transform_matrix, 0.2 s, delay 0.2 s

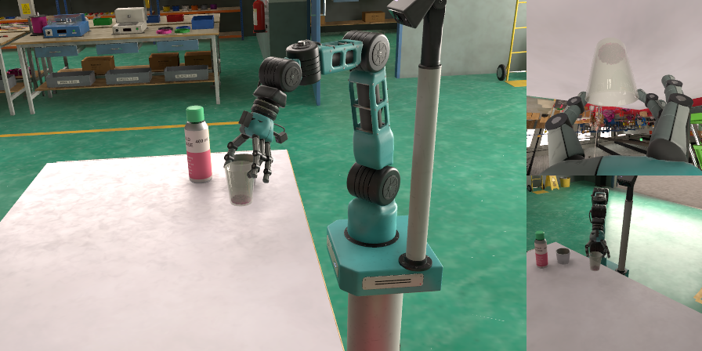R 401 318 152, 44 37 -82, -64 77 0, 61, tips 0 -41 122, 19 66 121, 0 34 123, -19 65 122. Camera 401 1484 623, -4 -92 -39, -100 6 -4
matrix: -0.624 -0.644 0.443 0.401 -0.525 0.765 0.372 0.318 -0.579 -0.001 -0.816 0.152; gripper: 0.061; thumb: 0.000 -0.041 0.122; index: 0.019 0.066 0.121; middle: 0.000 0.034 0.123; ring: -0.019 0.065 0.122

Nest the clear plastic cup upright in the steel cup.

matrix: -0.710 -0.500 0.497 0.395 -0.407 0.866 0.290 0.217 -0.575 0.004 -0.818 0.162; gripper: 0.046; thumb: 0.000 -0.031 0.122; middle: 0.000 0.019 0.121
